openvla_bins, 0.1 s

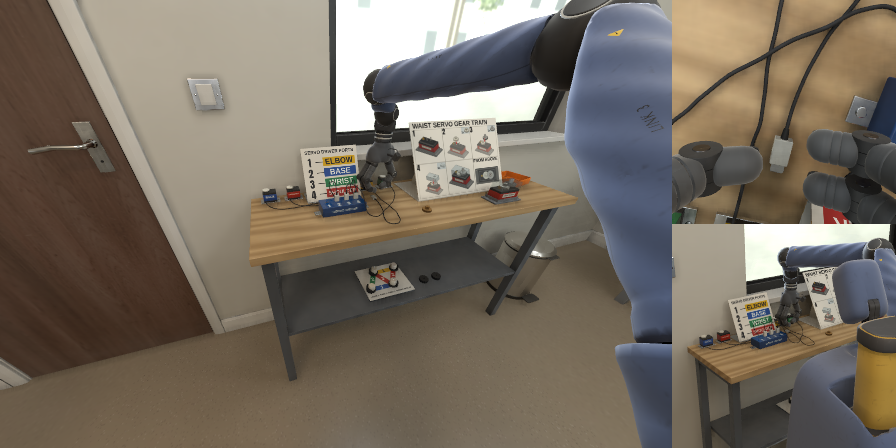R 156 -134 863, -3 85 52, -87 23 -43, 26, tips 0 -25 159, 15 24 160, -15 24 160. Base. Head -2 32. Camera 396, 0 -84 -54

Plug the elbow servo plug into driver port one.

128 133 132 129 127 127 38 128 128 128 128 128 128 128 128 128 128 128 128 128 128
